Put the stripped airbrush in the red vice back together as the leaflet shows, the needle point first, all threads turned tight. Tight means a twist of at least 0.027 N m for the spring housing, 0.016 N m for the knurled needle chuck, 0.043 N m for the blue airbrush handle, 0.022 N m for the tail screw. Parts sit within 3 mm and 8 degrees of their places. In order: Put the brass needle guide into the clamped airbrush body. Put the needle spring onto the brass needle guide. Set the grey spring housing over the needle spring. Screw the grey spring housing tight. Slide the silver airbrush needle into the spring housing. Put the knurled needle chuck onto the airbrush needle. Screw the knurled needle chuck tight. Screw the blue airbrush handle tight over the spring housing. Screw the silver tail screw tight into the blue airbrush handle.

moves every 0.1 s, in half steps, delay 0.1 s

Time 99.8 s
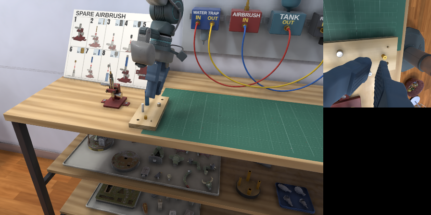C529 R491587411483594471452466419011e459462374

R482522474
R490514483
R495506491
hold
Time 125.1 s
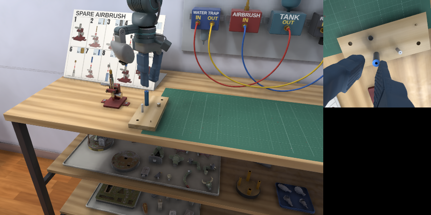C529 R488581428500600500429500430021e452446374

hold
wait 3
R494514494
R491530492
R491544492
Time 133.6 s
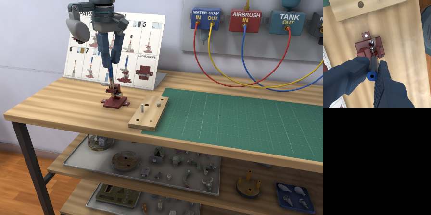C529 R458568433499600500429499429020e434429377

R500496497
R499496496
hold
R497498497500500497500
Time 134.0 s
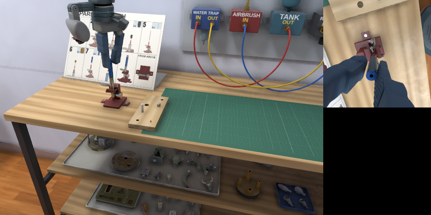C529 R457567432499600500429499429017e434429377

R496500496
R497502489
R510500479
R518500479
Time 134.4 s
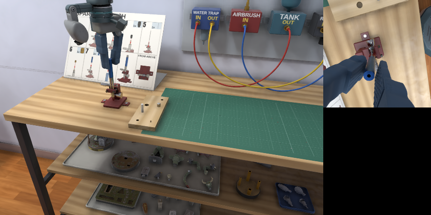C529 R458568431500600500429500429019e434428376

R517498491
R500498511
R477498531
R465498535
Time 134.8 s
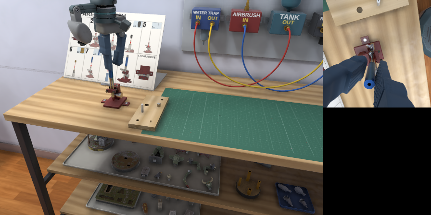C529 R458568432500600500429500429017e434430377

R470498519
R493498490
R522498463
R535496462
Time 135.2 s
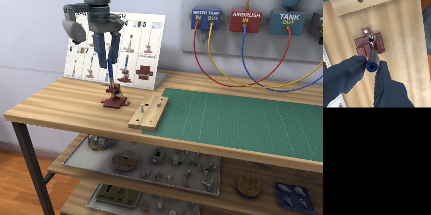C529 R456568432500600500430500429018e433429377

R528496480
R506498506
R477498531
R463498534
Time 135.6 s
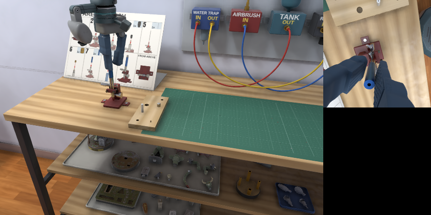C529 R458568432500600500429500429017e434430377

R470498518
R493498490
R521496465
R535496462
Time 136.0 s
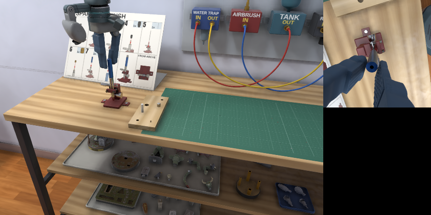C529 R456568432500600500430500429019e433429377

R528498480
R504498507
R477498531
R465498535
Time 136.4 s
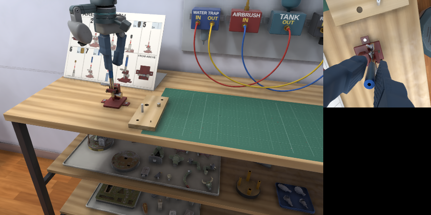C529 R458568432500600500429500429017e434430377

R470498519
R493498490
R522496463
R537496460
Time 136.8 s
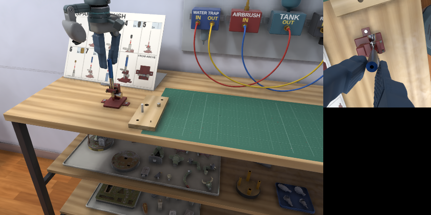C529 R456568432500600500430500429018e433429377

R528496480
R504498507
R476498533
R463498534
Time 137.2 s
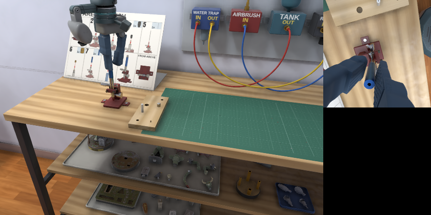C529 R458568432500600500429500429017e434430377

R470498519
R494498489
R521498465
R535496462
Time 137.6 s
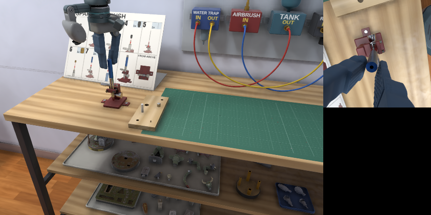C529 R456568432500600500430500429019e433429377

R528496480
R506498506
R477498531
R463498534
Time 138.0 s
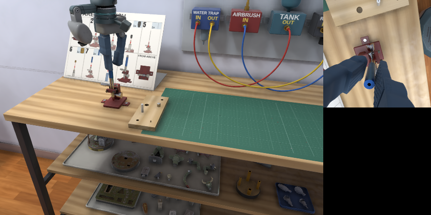C529 R458568432500600500429500429017e434430377

R470498519
R493498490
R521498465
R535496462
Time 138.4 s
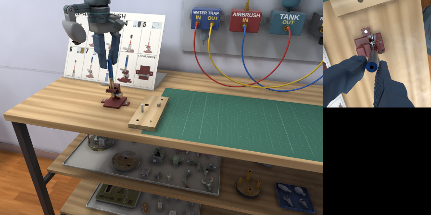C529 R456569432500600500430500429019e433429377

R528496480
R504498507
R477498531
R463498534
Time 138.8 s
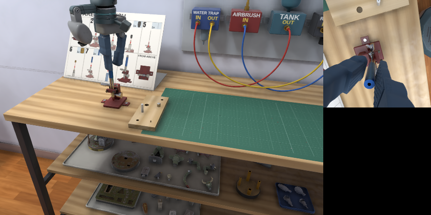C529 R458569432500600500429500429017e434430377

R470498518
R491498492
R521498465
R535496462
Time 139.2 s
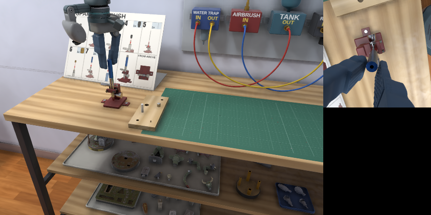C529 R456569432500600500430501429019e433429377

R530498479
R506498506
R477498531
R465498535
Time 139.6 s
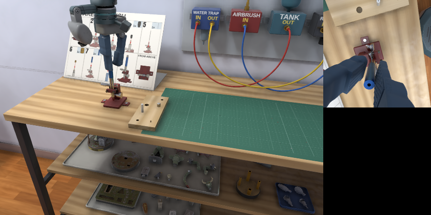C529 R458569432500600500429500429017e434430377

R470498518
R491498492
R520496466
R535496462
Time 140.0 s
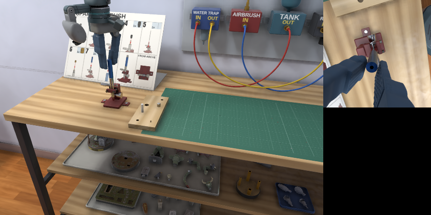C529 R456569432500600500430500429019e433429377

R530498479
R510498501
R489498517
R482496518
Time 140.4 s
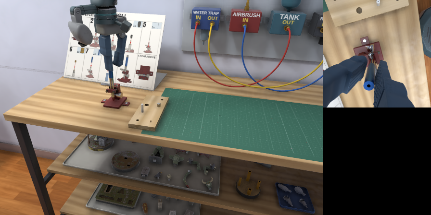C529 R459569431500600500429500429017e434430377

R487496513
hold
hold
R501498499500500500483
hold
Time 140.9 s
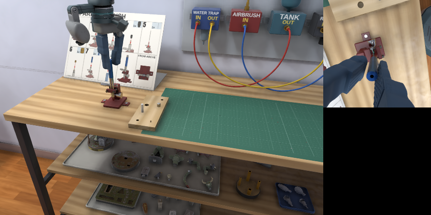C529 R458569433500600500429500429017e433430377

hold
hold
hold
hold
R499498499501516501500
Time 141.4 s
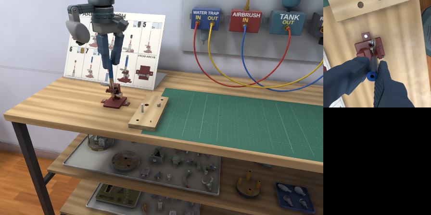C529 R458569433500600500429500429013e433430378

R499498499501530501500
R499498499500524500500
hold
hold
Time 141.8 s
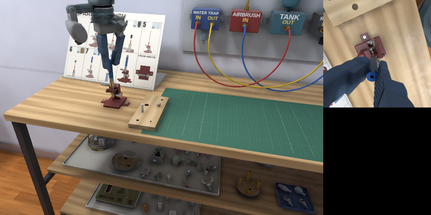C529 R458569433500600500420500440013e433430377

hold
R500498497500500500510
R500498497500500500507
hold
hold
